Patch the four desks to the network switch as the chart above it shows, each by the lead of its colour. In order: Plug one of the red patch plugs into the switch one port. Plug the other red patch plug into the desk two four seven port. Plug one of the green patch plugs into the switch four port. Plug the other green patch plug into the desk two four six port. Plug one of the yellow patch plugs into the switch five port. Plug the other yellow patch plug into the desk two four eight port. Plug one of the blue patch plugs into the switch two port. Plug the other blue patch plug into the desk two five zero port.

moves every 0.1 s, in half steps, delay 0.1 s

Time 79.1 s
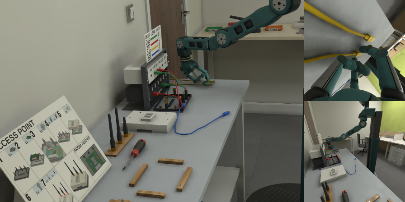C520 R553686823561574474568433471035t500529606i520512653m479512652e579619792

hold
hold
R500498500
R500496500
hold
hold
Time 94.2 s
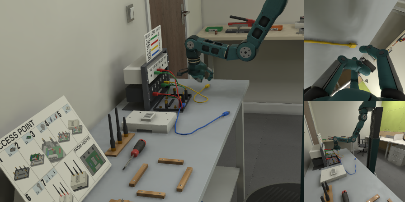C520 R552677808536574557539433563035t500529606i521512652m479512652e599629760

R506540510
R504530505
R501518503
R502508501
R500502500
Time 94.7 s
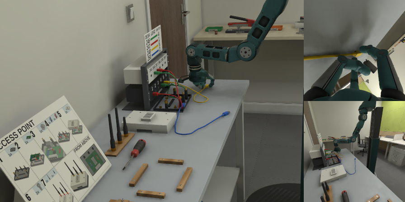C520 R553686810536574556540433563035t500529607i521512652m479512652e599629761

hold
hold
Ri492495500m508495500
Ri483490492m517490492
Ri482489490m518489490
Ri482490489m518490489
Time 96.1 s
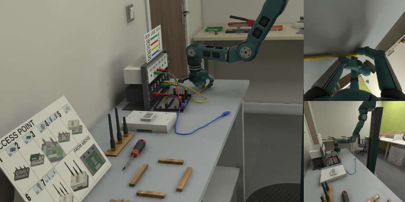C520 R553686810536574556540433563023t500529606i513507650m487507650e599629761

R500468500e503468499
R500456500e500458500
R502448501e500458500
R500450500e501460498
R500460500e501460498
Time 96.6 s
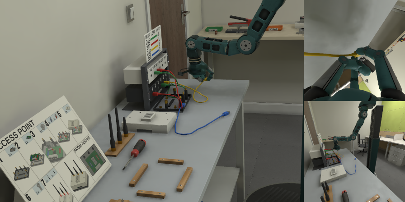C520 R553675810536574556540433563023t500529606i513507650m487507650e599621761

R500462500e501460498
R500462500e500460500
R500466500e500460500
R500476500e500464500
hold
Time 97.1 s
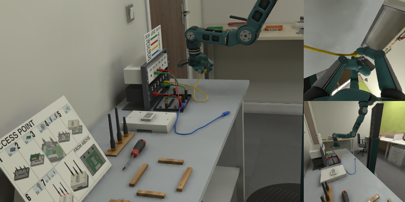C520 R553665810536574556540433563023t500529606i513507650m487507650e599610761

hold
hold
hold
hold
R503490499500492500500
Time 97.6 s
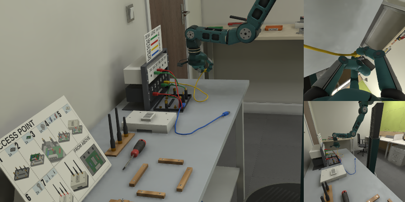C520 R553664810536574556540433563023t500529606i513507650m487507650e599608761

R503478499500480500500
R505462498500464500500
R506446497502450501500
R509436496503442504500
R509432496504436505500
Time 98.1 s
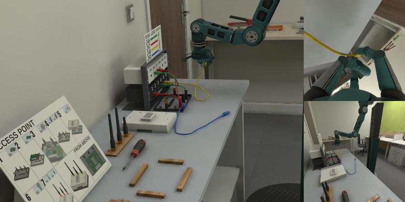C520 R554653810511574566515433573023t500529606i513507650m487507650e609612757

R501438489509432509500
R487450481512432511500
R469468469511434509500
R455482458510436503500
R446492454508438498500
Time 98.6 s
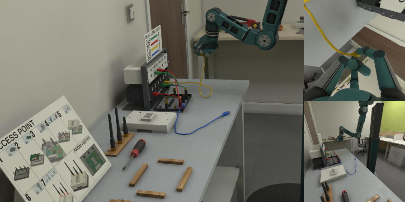C520 R549641804467568566480427566023t500529606i513507650m487507650e618615753

R440498452507438495500
R436500450505440496500
R436500450503440495500
R437500453503440495500
R439502454501442494500
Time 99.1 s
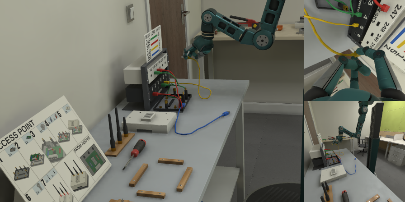C520 R529641789436567538443426536023t500529606i513507650m487507650e613614753

R445512460499448490500
R450524467498458487500
R452530487498476492500
R456530505
R464522512
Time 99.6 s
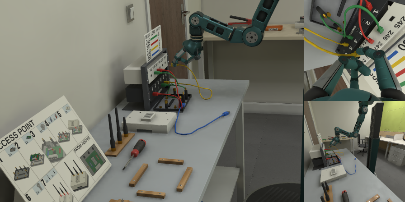C520 R516646782433572516430431517023t500529606i513507650m487507650e604611755

R474512510500500500500
R483504506
R491500504
hold
R500500500
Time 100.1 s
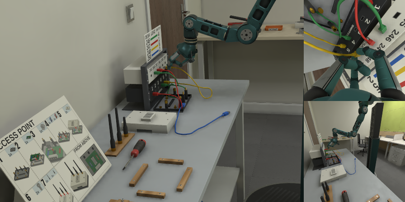C520 R511649784433572516430431517023t500529606i513507650m487507650e598608757

hold
hold
hold
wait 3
R489500503497500496500
R480500507497498494500
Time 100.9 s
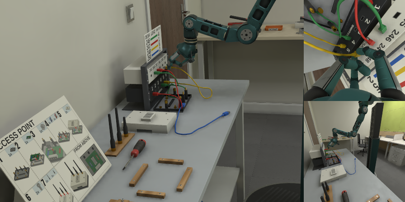C520 R511649784433572516430431517023t500529606i513507650m487507650e598608757

R476500510
R482500508
R490498506
R497498505
R499500506
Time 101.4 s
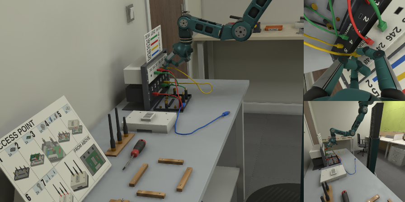C520 R506649786435574515428433517023t500529606i513507650m487507650e593604759

R499500506500502500500
R495500504500506500500
R491500500500508500500
R488500498500512500500
R487500495500514500500
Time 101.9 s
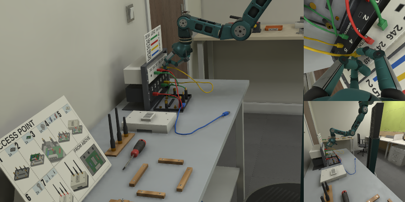C520 R506649786435575517428433519023t500529606i513507649m487507650e592604759

hold
hold
hold
hold
R487500502499504497500
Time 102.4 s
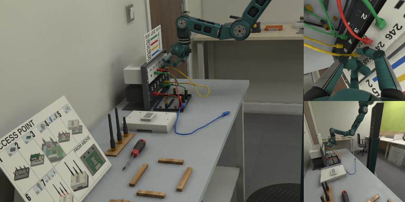C520 R505649786437575521429433524023t500529606i512507649m487507650e591603759

R479498504497508496500
R471498507
R467500509
Rt500500499
hold
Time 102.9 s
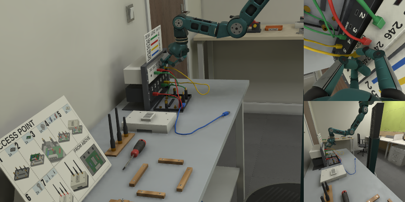C520 R503649786440577522428436527022t500529606i512507649m487508649e587601759

R483500506
R492500502t500500501
R497500501t500500502
R500500500500502500500
R500500500
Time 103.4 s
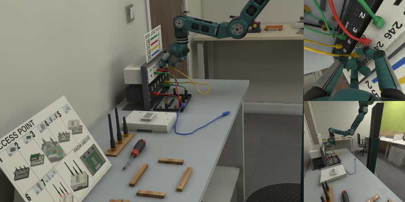C520 R503649786439576522429435527023t500529606i512507649m487508649e588602759

R500500500500500500500
hold
hold
Rt500500498i509505498m491505498
hold
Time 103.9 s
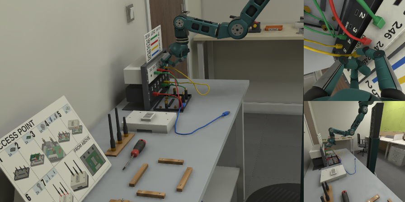C520 R503649786439576522429435527023t500529607i512507649m487508650e589602759

Rt500500499
Rt500500501i511506501m491505501
Ri504502503m498501503
R500500500i500500504m501499504
Rt500500501i496498503
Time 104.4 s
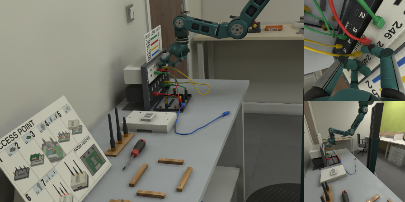C520 R503649786439576522429435527040t500530606i524514649m476514649e589602759

Ri497498503m503498502
hold
hold
hold
R506488497
R514474492
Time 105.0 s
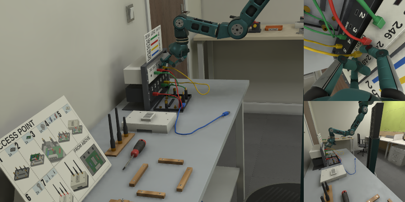C520 R503649786439576522429435527035t500530607i521512653m480512652e588602759

R526464471501494503500
R531464444502488505500
R530476418502480508500
R523492398502474508500
R520502392503472506500
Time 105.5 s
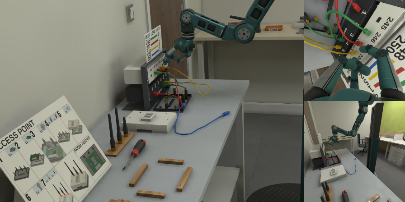C520 R510641771433573516430431519035t500530607i521512653m480512652e598609752

R518504391502470505500
R515506391501470503500
R515510391500470500500
R517518392498472495500
R516528394500472491500
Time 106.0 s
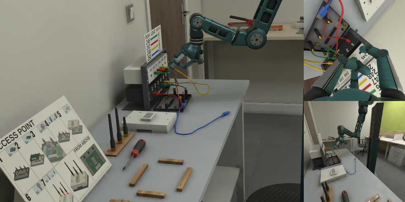C520 R514642744429571500429429500035t500530607i521512653m480512652e604611744

R513540399500472491500
R513552404499474493500
R513560404499474497500
R514562405500474500500
R515562408500474500500
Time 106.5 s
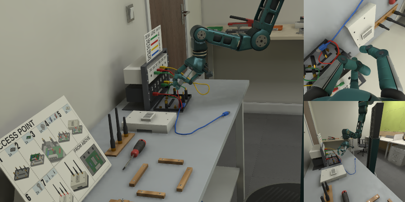C520 R518654715436575483428434481035t500529607i521512653m480512652e605611737

R514560409499476502500
R511556419499478502500
R510548430498480499500
R506538444498484499500
R506530457500488500500
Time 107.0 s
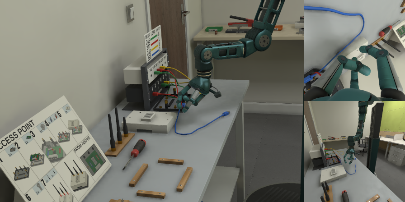C520 R521670692441575470434433466035t500530607i521512653m480512652e604610730

R504520468500492500500
R506514478500494500500
R502508488
R500504496500498500500
R499502497
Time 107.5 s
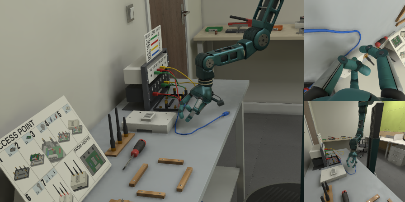C520 R522676683443575466436433461035t500530607i521512653m480512652e601608727

hold
R500498500
hold
R502502501
R500518500
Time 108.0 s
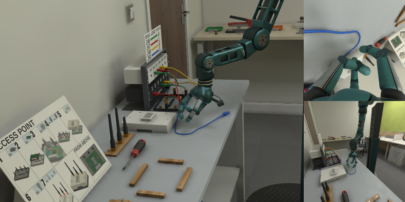C520 R522676683443575465437433461035t500529607i521512653m480512652e601608726

R500534500
R500540500
R500538500
R500526500
R502514501
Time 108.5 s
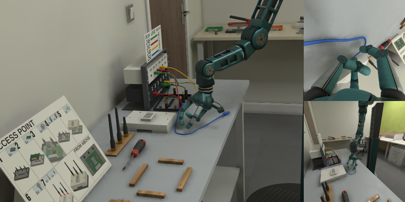C520 R522684683443575465437433461035t500530607i521512653m480512652e599607725

R502506497
R504500489
R511500476
R515500465
R517500454
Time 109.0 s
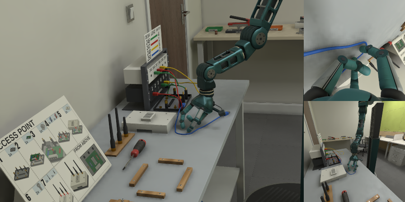C520 R523686681443575465437433461035t500530607i521512653m480512652e598606723

R520498447
R524500445
R522500444
R522498444
R522500444
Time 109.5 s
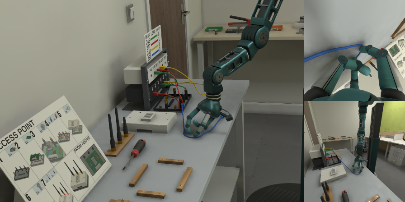C520 R529686666443574466437433461035t500530607i520512652m480512652e598603716

R522500444
R521500450
R515500465
R506500481
R502500492
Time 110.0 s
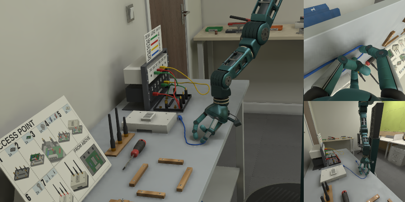C520 R534686653443574466437433461034t500529607i520512652m480512652e597598706

hold
hold
R499484502
R500468504500502500500
R506456515500518500500
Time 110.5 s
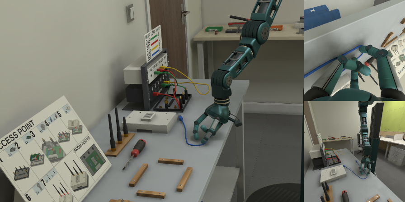C520 R534685652443575465436433461035t500530607i520512652m480512652e597598706

R512450523500536500500
R518464529501554498500
R524482532499568497500
R524494532499572497500
R524496532501574498500
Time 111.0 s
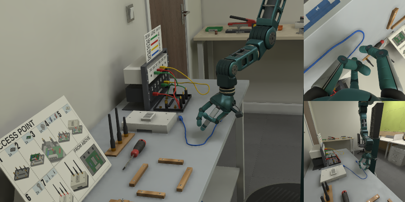C520 R538675659435575489426434488035t500530607i520512652m480512652e605604710

R521496532499574497500
R520496534499574497500
R519496536499574497500
R517496535497574496500
R514496536497574496500
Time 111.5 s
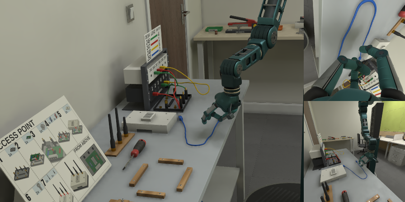C520 R544674669445577532434436539035t500529607i520512652m480512652e605602707

R514496536498574499500
R513496537498574499500
R514496540497574498500
R513496542497574498500
R513496542498572499500
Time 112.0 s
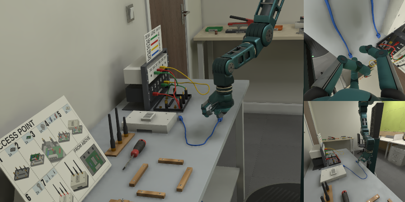C520 R549673680480579558474439575035t500530607i520512652m480512652e600600706

R511496538497566501500
R510498535497558501500
R508498530497548501500
R507498525500538500500
R506498517500526500500
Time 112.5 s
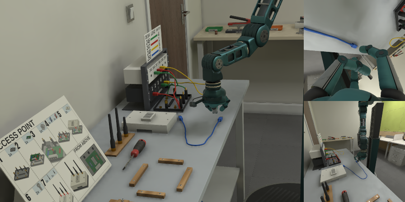C520 R553672690517581557523441577035t500530607i520512652m480512652e597602713

R503498511500518500500
R502500508500510500500
R502500505500506500500
hold
R500500500
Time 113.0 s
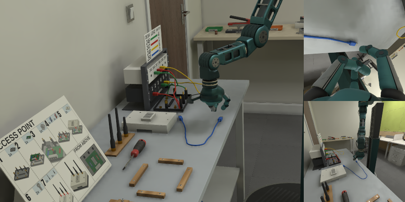C520 R554672693524581554533441574035t500530607i521512652m480512652e597602715

hold
hold
R503516504
R504534509
R507546513500498500500
R505548512
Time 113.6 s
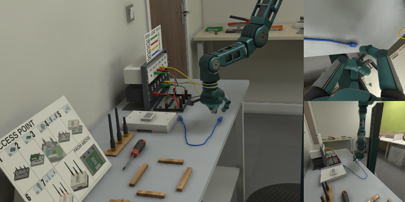C520 R555675694524581554533441574035t500529607i520512652m480512652e597602715

R504542509
R502530505
R501516503
R501508503
hold
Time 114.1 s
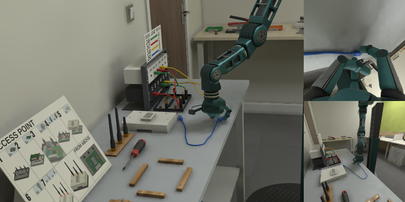C520 R556685696524581554532441574035t500530607i521512652m480512652e596601714

hold
hold
Ri488493499m512493498
Ri482489490m518489490
Ri482489490m518489490
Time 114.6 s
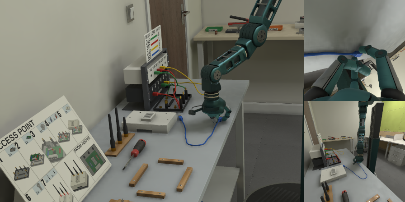C520 R556685696523581554532441574028t500530607i517510653m484509652e596601714

Ri482490489m518490489
Ri482490489m517490488
hold
Ri482490488
hold
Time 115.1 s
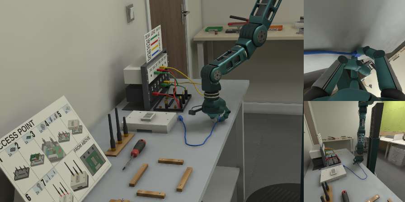C520 R556685696523581554532441574023t500529607i514508651m488507649e596601714

Rt500500499
Rt500500498
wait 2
R497484496
R498468492500496500500
R503454490500480500500
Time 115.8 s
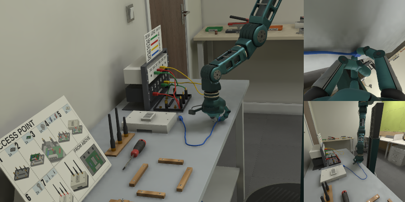C520 R555684696523581554532441574023t500530605i514508650m488507649e596602714

R509450491500460500500
R516464495502440501500
R523482499503426499500
R524492502503420499500
R522494506503420499500
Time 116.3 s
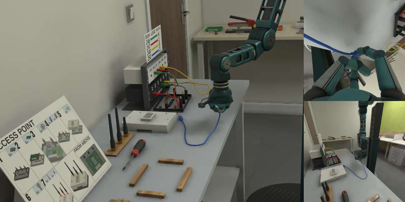C520 R558674694498581559499441581023t500529605i514508650m488507649e607608718

R523494508503420499500
R522494510501420498500
R519496511501420498500
R518496513502420501500
R518496513502420501500
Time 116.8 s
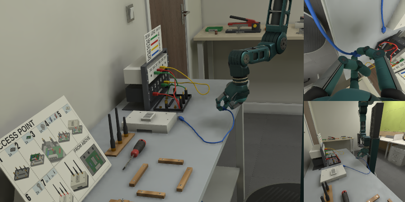C520 R562673695458580542443440557023t500530605i514508650m488507649e622615730

R515494513500420500500
R510494519500422500500
R500492528502426501500
R476488555502444501500
R451482583502468501500
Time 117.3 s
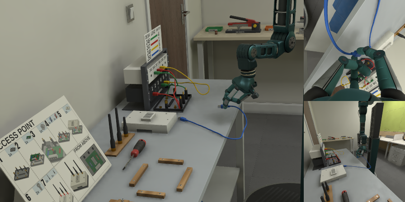C520 R565671700440580502420440503023t500529605i514508650m488507649e634618743

R437482595500494500500
R429482598500514500500
R425482598502524501500
R425482598502526501500
R423484597502526501500
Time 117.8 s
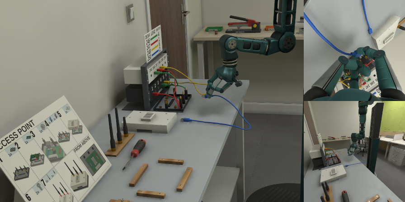C520 R549666724440580499420440500023t500530605i514508650m488507649e632617743

R418488596502524501500
R413498593502518501500
R411508585502514501500
R422516566
R434518548
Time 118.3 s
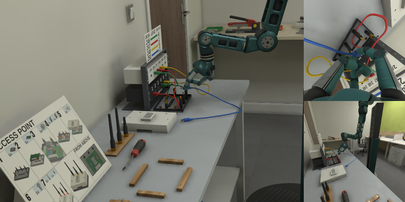C520 R526665750440580511422439515023t500529605i514508650m488507649e613614745

R445516536
R451514530
R454514525
R456512521
R461508517
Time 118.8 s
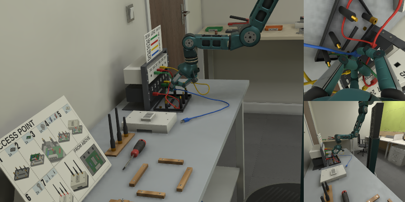C520 R511669761440579512422439515023t500529605i514508650m488507649e597608749

R468506512
R481504505
R492502502
R497500501
hold
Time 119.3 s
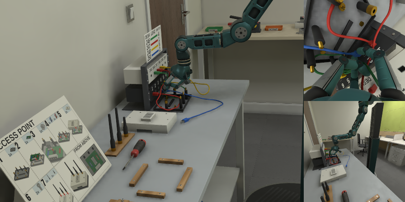C520 R504671764440579512422439515023t500529605i514508650m488507649e589603751

hold
hold
R489500503
R480500507498500499500
R477498508
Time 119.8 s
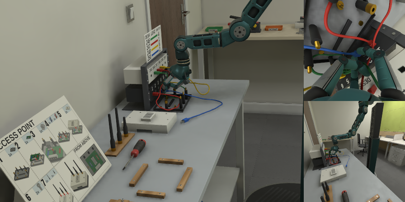C520 R502671764440579512422439515023t500529605i514508650m488507649e588603751

R483500506
R489500508
R493498508
R496500507
R496500507
